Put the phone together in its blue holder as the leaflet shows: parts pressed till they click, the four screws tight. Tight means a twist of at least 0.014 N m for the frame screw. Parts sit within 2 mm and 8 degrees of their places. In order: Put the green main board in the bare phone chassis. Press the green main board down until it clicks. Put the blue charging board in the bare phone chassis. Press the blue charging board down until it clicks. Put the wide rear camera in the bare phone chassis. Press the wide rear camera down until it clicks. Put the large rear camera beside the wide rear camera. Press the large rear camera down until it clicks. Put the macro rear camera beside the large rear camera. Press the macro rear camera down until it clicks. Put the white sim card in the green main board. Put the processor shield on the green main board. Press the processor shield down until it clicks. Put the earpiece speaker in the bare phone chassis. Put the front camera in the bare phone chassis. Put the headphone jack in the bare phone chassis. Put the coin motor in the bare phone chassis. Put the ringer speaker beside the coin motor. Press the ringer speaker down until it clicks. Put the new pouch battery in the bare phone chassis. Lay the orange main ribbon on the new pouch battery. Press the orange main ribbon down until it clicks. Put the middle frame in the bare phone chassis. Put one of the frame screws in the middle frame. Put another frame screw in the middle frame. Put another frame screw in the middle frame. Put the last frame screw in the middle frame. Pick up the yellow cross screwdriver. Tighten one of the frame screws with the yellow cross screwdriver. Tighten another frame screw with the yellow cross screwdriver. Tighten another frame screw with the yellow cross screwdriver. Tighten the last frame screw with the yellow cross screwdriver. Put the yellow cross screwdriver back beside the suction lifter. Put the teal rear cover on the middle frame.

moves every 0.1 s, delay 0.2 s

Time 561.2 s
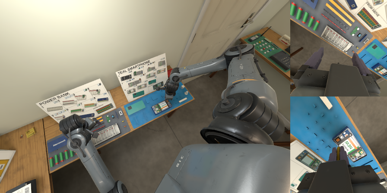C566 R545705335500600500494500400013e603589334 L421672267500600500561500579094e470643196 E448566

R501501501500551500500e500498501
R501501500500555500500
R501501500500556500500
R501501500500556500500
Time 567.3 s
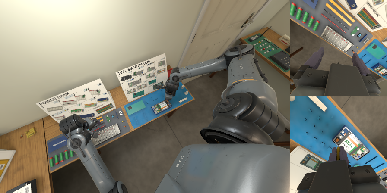C566 R545705335500600500458500409013e603589334 L421672267500600500561500579094e470643196 E448566

R501501500500556500500e501499500
R501501500500556500500
R501501500500556499500
R501501500500556499500
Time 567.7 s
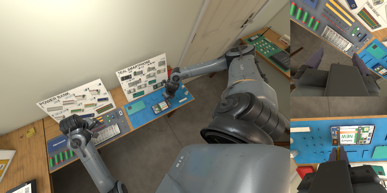C566 R545705335500600500408499460013e604589334 L421672267500600500561500579094e470643196 E448566

R501501500501555500500
R501501500500555500500
R501501500500556500500
R501501499500556499500
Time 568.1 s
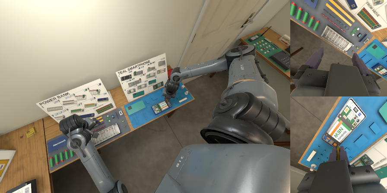C566 R545705335499600500414500551013e605589333 L421672267500600500561500579094e470643196 E448566

R501501499500555499500
R501501499500555500500
R501501499500556500500
R500501499500556500500
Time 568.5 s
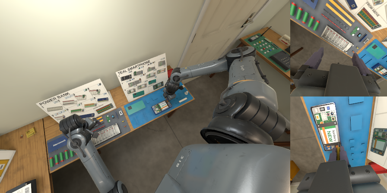C566 R545705335500600500471500596013e605590332 L421671267500600500561500579094e470643196 E448566

R500501499500555500500
R500501499499555500500e499501500
R500501499499556500500
R500501499500555500500
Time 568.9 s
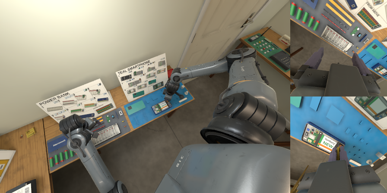C566 R545705334500600500553500585013e606591332 L421671267500600500561500579094e470643196 E448566

R500501499500554500500
R500501500500549500500
R500501500500539500500
R500500500500520500500
